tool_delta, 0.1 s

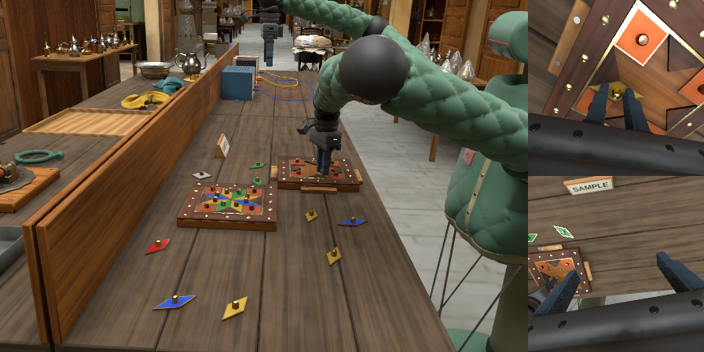R 20 187 1621, 0 100 0, -7 0 100, 110. L 187 458 1304, 0 100 0, -33 0 94, 22. Base. Camera 1318, 1 35 94, 100 -3 0

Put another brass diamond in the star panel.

R500500500 L500499486500500500500 B500500500
